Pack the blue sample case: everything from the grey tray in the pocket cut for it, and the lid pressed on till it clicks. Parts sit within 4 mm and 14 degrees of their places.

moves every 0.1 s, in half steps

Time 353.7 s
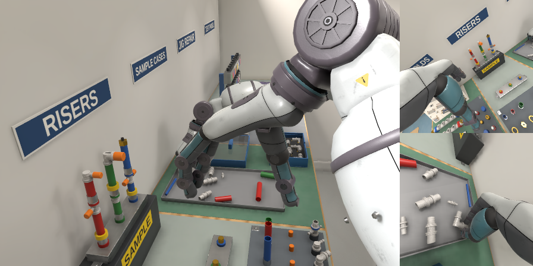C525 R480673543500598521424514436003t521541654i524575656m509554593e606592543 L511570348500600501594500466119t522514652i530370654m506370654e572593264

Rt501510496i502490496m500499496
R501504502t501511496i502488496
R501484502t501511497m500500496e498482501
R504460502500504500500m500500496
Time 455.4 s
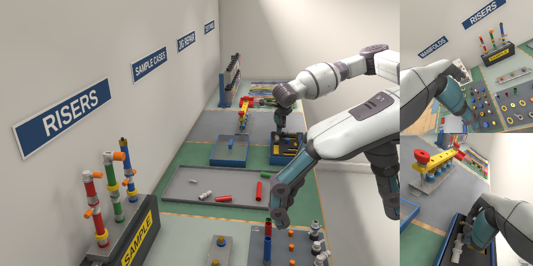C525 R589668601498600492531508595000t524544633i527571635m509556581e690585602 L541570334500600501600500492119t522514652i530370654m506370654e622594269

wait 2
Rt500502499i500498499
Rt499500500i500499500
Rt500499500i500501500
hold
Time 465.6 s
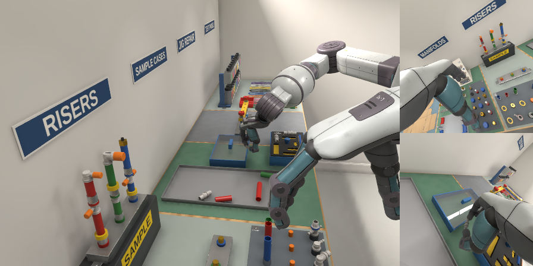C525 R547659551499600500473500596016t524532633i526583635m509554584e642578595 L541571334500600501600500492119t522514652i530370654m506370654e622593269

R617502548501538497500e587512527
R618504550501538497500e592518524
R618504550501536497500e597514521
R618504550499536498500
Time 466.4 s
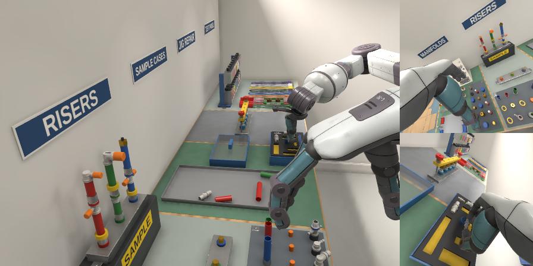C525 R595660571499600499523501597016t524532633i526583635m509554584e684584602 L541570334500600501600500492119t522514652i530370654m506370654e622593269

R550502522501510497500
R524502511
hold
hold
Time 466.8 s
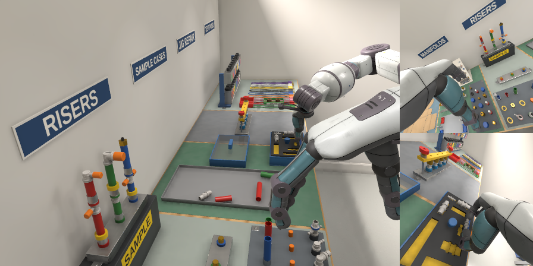C525 R602660573500600500527500596016t524532633i526583635m509554584e691584602 L541570334500600501600500492119t522514652i530370654m506370654e622593269

hold
R502516499
R502530496
R501532497
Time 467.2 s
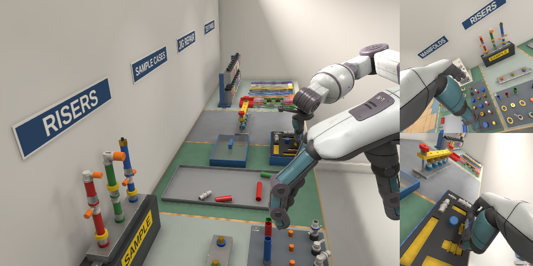C525 R602663573500600500527500596016t524532633i526583635m509554584e690584602 L541570334500600501600500492119t522514652i530370654m506370654e622593269

R499526498
R500522500
R500516500
R500508500
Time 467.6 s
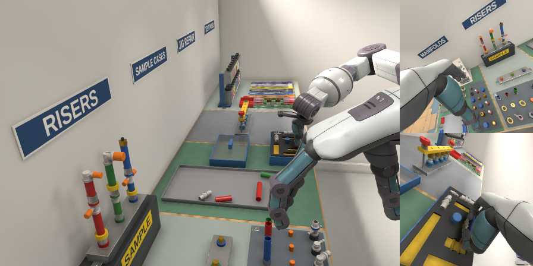C525 R602668573500600500527500596016t524532633i526583635m509554584e689584602 L541571334500600501600500492119t522514652i530370654m506370654e622593269

hold
hold
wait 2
R502500499
hold
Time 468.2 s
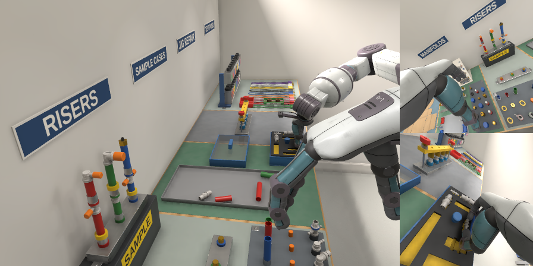C525 R602668573500600500527500596016t524532633i526583635m509554584e689584602 L541571334500600501600500492119t522514652i530370654m506370654e622593269

hold
hold
Rt500501500i500498499
Rt500501500i500499500
Rt500499500i500501500
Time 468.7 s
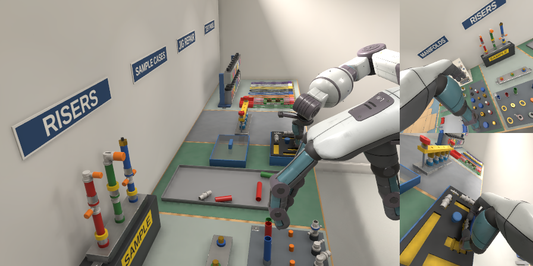C525 R602668573500600500527500596016t524532633i526583635m509554584e689584602 L541571334500600501600500492119t522514652i530370654m506370654e622593269

Ri500501500
Rt500498500i500501500
Rt500498500i500501500
Rt500496500i499504500
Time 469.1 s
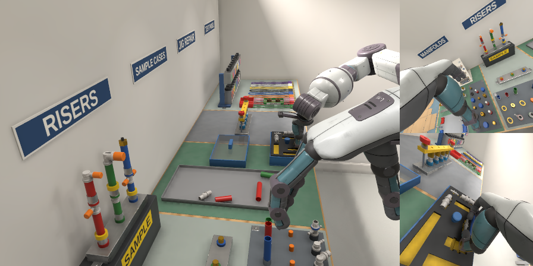C525 R602668573500600500527500596020t524530633i525585635m509554584e689584602 L541570334500600501600500492119t522514652i530370654m506370654e622593269

Rt500497500m500500502
Rt500499500m500500505
Rm500500507
R500498500m500500506
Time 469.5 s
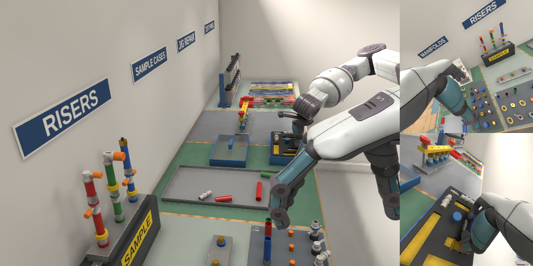C525 R602668573500600500527500596023t524528633i525589635m509554590e689584602 L541570334500600501600500492119t522514652i530370654m506370654e622593269

hold
R500490500m500500502
R500474500
R500454500
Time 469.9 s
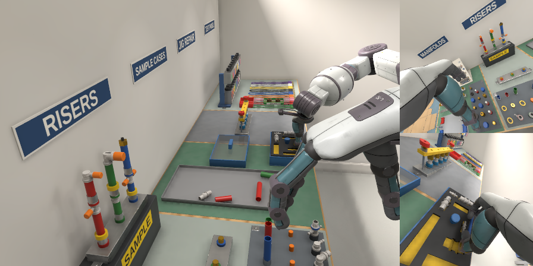C525 R602664573500600500527500596023t524528633i525589635m509554593e690584602 L541571334500600501600500492119t522514652i530370654m506370654e622593269

R500440500e518504498
R500436500500502500500e512504497
R500442500e509504499
R498456501
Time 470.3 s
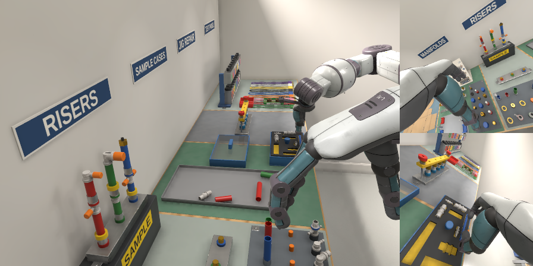C525 R602652573500600500528500596023t524528633i525589635m509554593e693585601 L541570334500600501600500492119t522514652i530370654m506370654e622593269

R500482500
hold
hold
hold
Rt500499501i499501502
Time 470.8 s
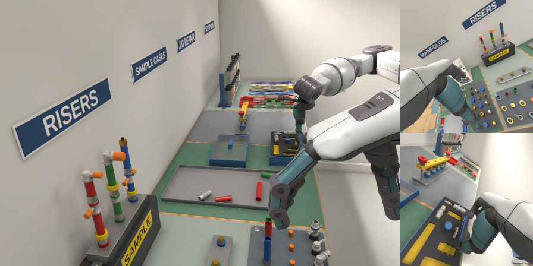C525 R602650573500600500528500596023t524528633i525589635m509554593e693585601 L541571334500600501600500492119t522514652i530370654m506370654e622594269

Rt501493510i498509512
Rt501479519i497524518
Rt501470517i498532513
Rt498468507i500525504
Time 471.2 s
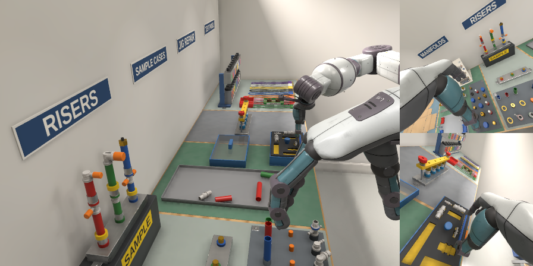C525 R602650573500600500528500596065t525501653i521620654m509554593e693585601 L541570334500600501600500492119t522514652i530370654m506370654e622594269

Rt497480500i500512500
Rt497491499i500506499
Rt498496499
hold
R491500494t500507501i500491502
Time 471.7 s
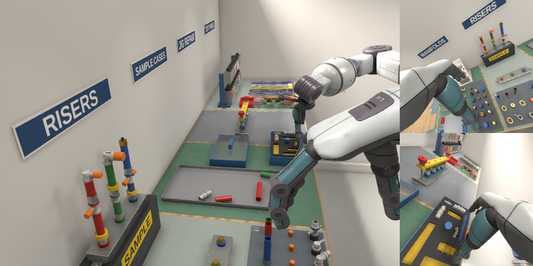C525 R602650573500600500528500596085t521486652i522629653m509554593e693585601 L541570334500600501600500492119t522514652i530370654m506370654e622594269

R471502481t500511502i500487502
R448504464500494500500t500512501i500486501
R429504449500486500500t500511500i500489500
R415504438502478499500t500510500i500490500
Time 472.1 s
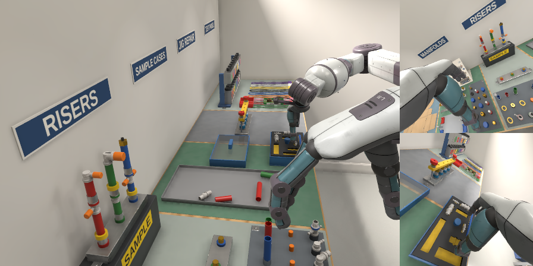C525 R593651566500600500523500597062t522501654i522612655m509554593e679582602 L541570334500600501600500492119t522514652i530370654m506370654e622594269

R407504434503474501500t500510500i500490500e382478491
R403506432501472502500t500510500i500490500e381476482
R403504432501472502500t500510500i500490500
R405506430500472500500t500510500i500490500
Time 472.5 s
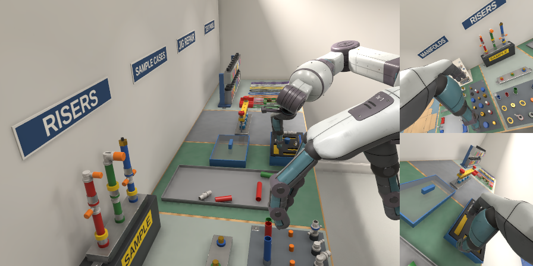C525 R575652553500600501506499600046t522511653i522601655m509554593e653578598 L541570334500600500600500492119t522514652i530370654m506370654e622593269

R402506430501474502500t500510500i501489500
R402506430501474502500t500509500i501489500e397486462
R402504430501472502500t500509500i501489500e406486461
R403502432499472503500t500510500i500495500e413486458
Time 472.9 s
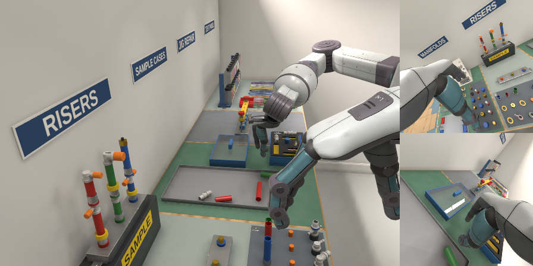C525 R554653539500600502486498599027t522523654i523587655m509554593e630575590 L541570334500600500600500492119t522514652i530370654m506370654e622593269

R405506430499472503500t500506500i500499500e415492453
R403504432499472503500t500502499i500495499m500500499e421492451
R403506432501472502500i500499500m500500501e420494447
R403504432502472503500t500503500i500499500m500500501e424496445
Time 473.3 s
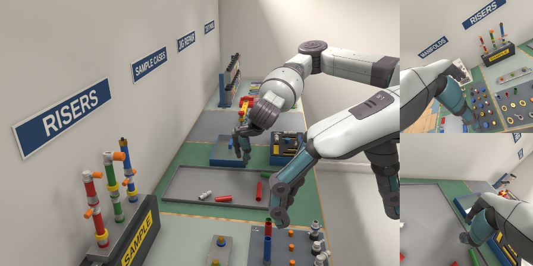C525 R533654524500600503467497594017t522530653i523581654m509554592e612573579 L541570334500600501600500492119t522514652i530370654m506370654e622593269

R403508432499472503500t500502500i500499500m499500500e432502446 Le502502499
R404508433500474504500t500504499i500496499m500500497e440500448
R416528440500474504500t500501500i500500501m500501500e442512447
R432546451499478503500i500501500m500500501e453522457
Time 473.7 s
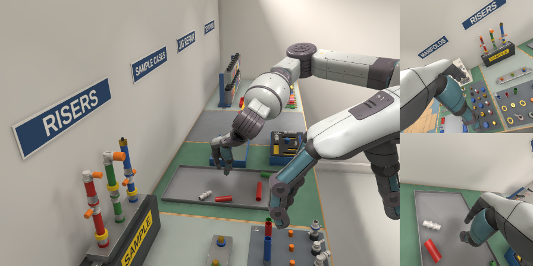C525 R513656509498600504449496586013t522534652i523580654m509554591e597574567 L541570334500600501600500492119t522514652i530370654m506370654e622593269

R451550468499484503500t500503500i500497499m500500499e468524468
R466538481499490503500t500501500i500501500m500500501
R487522494m500500501
hold
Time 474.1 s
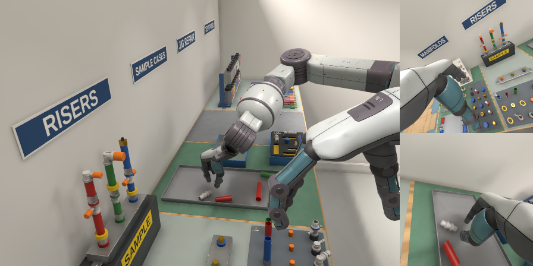C525 R503666502498600504440496580013t522535653i523581655m509554593e592578562 L540571334500600501600500492119t521514652i530370654m506370654e622593269

R501498502
hold
R496506498
R485518488
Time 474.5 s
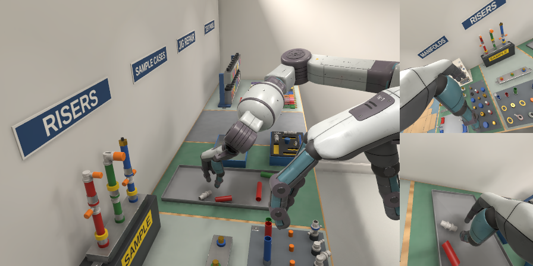C525 R503666502497600503440495580013t522534653i523582655m509554593e592578562 L541570334500600501600500492119t522514652i530370654m506370654e622593269

R479528483
R481534486
R488532493
R496528498
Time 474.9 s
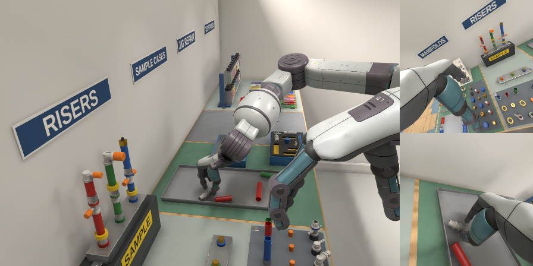C525 R499672499497600504440496580013t522534653i523582655m509554593e589582558 L540571334500600501600500492119t522514652i530370654m506370654e622593269

R500520500e498504497
hold
hold
R500504500
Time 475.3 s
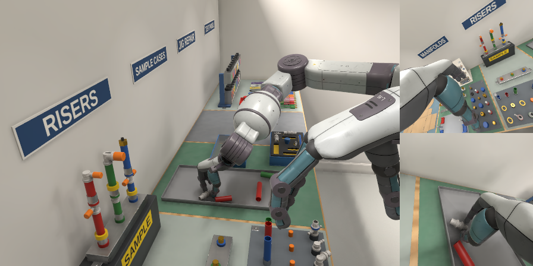C525 R499675499497600503440496580013t522535653i523582655m509554593e588583557 L541570334500600501600500492119t522514652i530370654m506370654e622593269

hold
Rt500501501i500497500
Rt500503501i500495500
Rt500504500i500495500
Rt500505500i501495500
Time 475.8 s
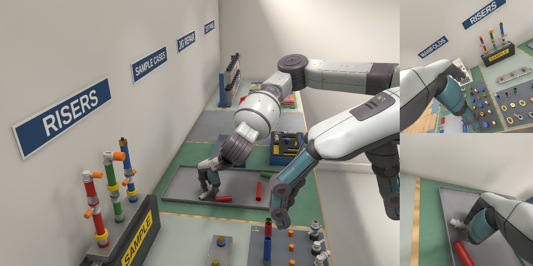C525 R499674499497600503440496580010t521536653i523578655m509554593e588583557 L541570334500600501600500492119t522514652i530370654m506370654e622593269

Rt500505500i501495500
Rt500505500i501495500
Rt500506500i500495500
Rt500503499i500498499
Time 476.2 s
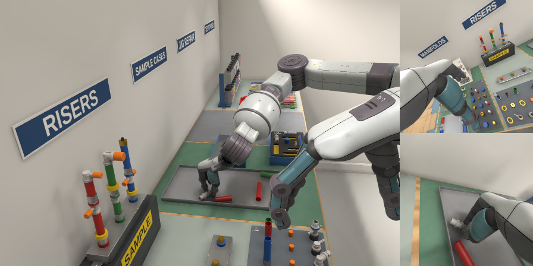C525 R499674499497600503440496580004t521539654i524573656m509554593e588583557 L541570334500600501600500492119t522514652i530370654m506370654e622593269

Rt501508498i501494498m500500497
Rt501512496i502490496m500499496
R499498503t501513496i502489496m500499496
R499476503t501513496i502488496m500500496
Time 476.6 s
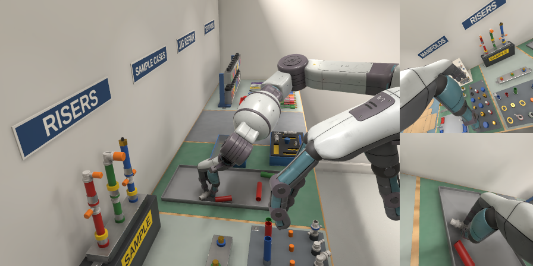C525 R499674499497600503440496580002t521541653i524572655m509554589e588583557 L541571334500600501600500492119t522514652i530370654m506370654e622593269

R499446503500492500500m500500496
R501418502502472499500m500500496e526452529
R515414509502454496500m500500496e546446549
R548424531504442495500e584452582
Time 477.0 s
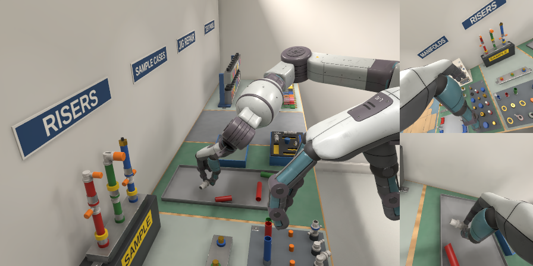C525 R500660500497600504427495568001t521541653i525572655m509554584e594574564 L541571334500600501600500492119t521514652i530370654m506370654e622593269

R580450553504436495500m500500496e618472605
R597474568502434496500e640490610
R606500572502434496500e653508604
R608506571504432495500t502512497m500501498e663516594
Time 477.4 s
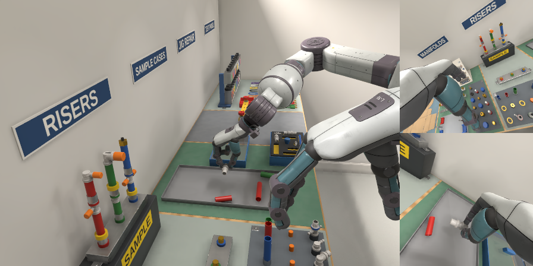C525 R519653513497600507404496527001t521541653i525572655m509554580e621571585 L541571334500600501600500492119t522514652i530370654m506370654e622593269

R607504569505434497500e669518581
R606504567503436498500e671528566
R602504565503438498500e667530552
R592502562502442499500
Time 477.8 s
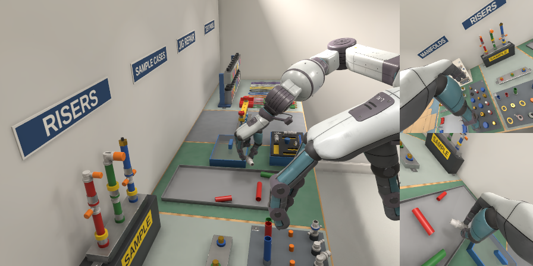C525 R540653527494599510402496479002t521541653i525572655m509555579e656576599 L541570334500600501600500492119t521514652i530370654m506370654e622593269

R585506557502446499500
R579504556502448499500
R580504553503450501500
R580504553503452501500
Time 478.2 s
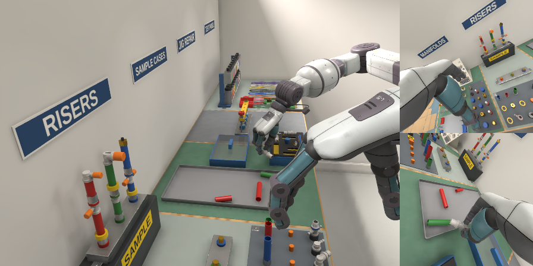C525 R558654538489599510417496444002t521541653i525572655m509555579e683583602 L541571334500600501600500492119t522514652i530370654m506370654e622593269

R581504555504450500500
R582504557503448501500e588532488
R584506560502448499500e584538486
R588504562503444501500
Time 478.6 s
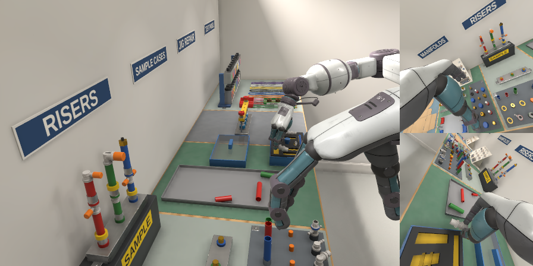C525 R573654548484598509440497420002t521541653i525572655m509555579e703590600 L541570334500600501600500492119t521514652i530370654m506370654e622593269

R587504561503448501500
R576506551502464499500
R553504537501480497500
R526502519
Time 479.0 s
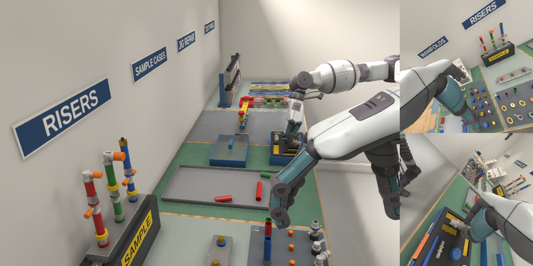C525 R590655560479598504468497405002t521541653i525572655m509555579e716595596 L541570334500600501600500492119t522514652i530370654m506370654e622593269

hold
hold
hold
R498512501500502500500t503511497i501489497m500501500
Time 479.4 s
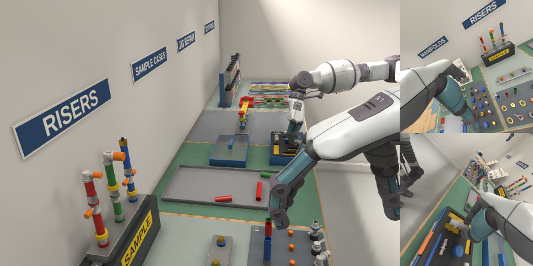C525 R591655561480598504469498405002t521541653i525572655m509555579e716595596 L541571334500600501600500492119t522514652i530370654m506370654e622593269

R497526502499506503500t503509498i501491498
R495530503499506503500t502507498i501493498
R496524500t501506498e500504500
R496518500500502500500t501506499i501494498m500500501e500508500
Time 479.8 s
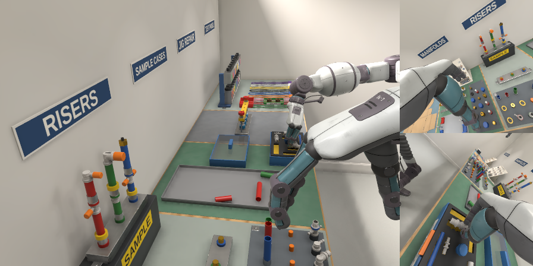C525 R590660561479598505466497406003t522541653i524573655m509556579e716595596 L541570334500600501600500492119t522514652i530370654m506370654e622593269

R497514499t501506499m500499502e500506500
R500508500t501506499i500495499m500499503e500500500
R504504500t501505499
R506500498i501496499m500500502
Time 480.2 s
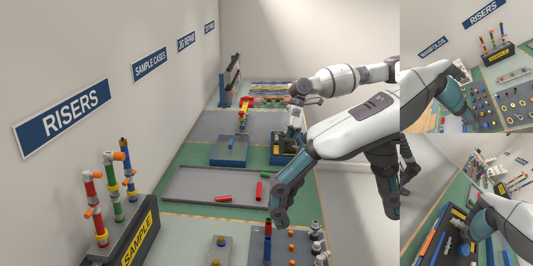C525 R590662561479598505465497406003t522540654i524573655m509555581e716596596 L541570334500600501600500492119t522514652i530370654m506370654e622593269

R508500497m500500502
R508500497
R508500497m500500502
Rt501504499
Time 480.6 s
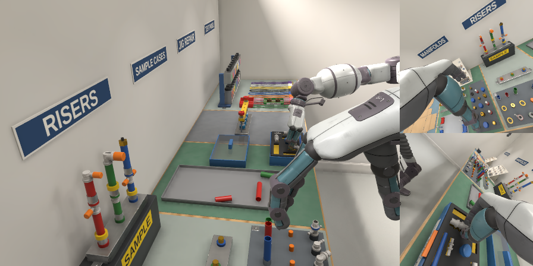C525 R591662561479598505465497406003t521541654i524573655m509555584e717596596 L541571334500600501600500492119t522514652i530370654m506370654e622593269

hold
R503500501
hold
Rt501503499i500496499
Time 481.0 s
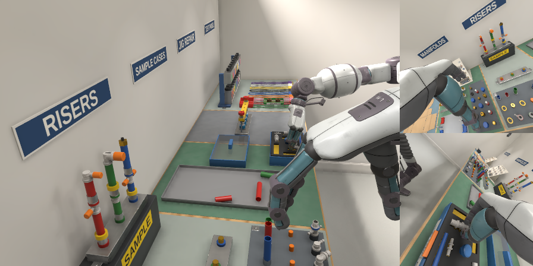C525 R592662561479598505465497406003t521541653i524573655m509555585e718596596 L541571334500600501600500492119t522514652i530370654m506370654e622593269

Rt500501500i500499500
Rt500499500i500501500
hold
Rt500499500i500501500
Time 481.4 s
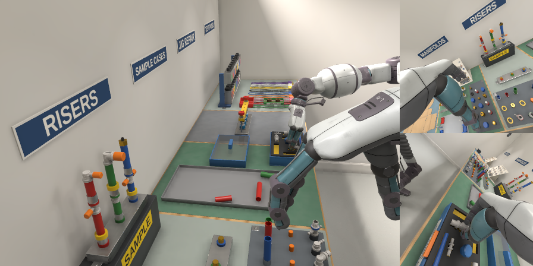C525 R592662561479598505465497406005t521539654i524575656m509555585e718596595 L541571334500600501600500492119t522514652i530370654m506370654e622593269

Rt501499500i500501500
Rt501497500i500503500
Rt500494500i499507500m500500502
Rt500496500m500499504
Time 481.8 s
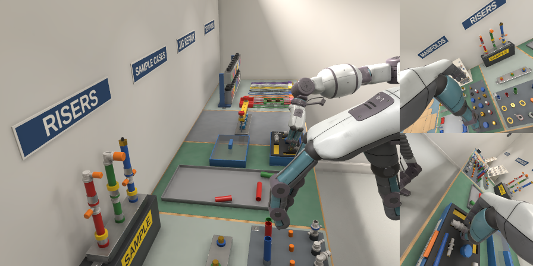C525 R592662561479598505465497406010t521536654i524578656m509555585e718596595 L541571334500600501600500492119t522514652i530370654m506370654e622593269

Rt500499500i499503500m500498505
Rm500499504
Ri500500499m500500503
Rm500501502
Rm500501502
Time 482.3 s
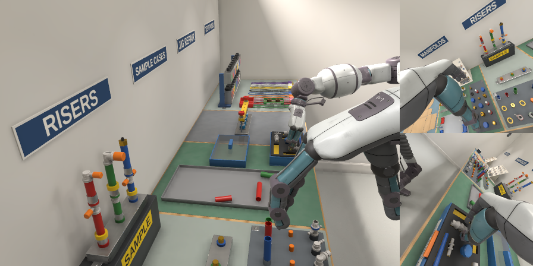C525 R592662561479598505465497406012t521535654i523581655m509554592e718596595 L541570334500600501600500492119t522514652i530370654m506370654e622593269

hold
hold
R500496500
R503476501
R501458494
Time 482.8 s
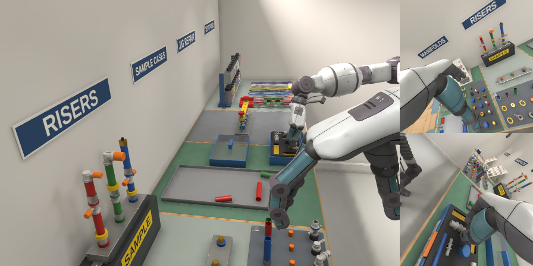C525 R592659561479598505465497406012t521535654i523582655m509554593e718596595 L541571334500600501600500492119t522514652i530370654m506370654e622593269

R481456474500504496500
R456466450501508490500
R430484429501510487500
R416502414500510486500
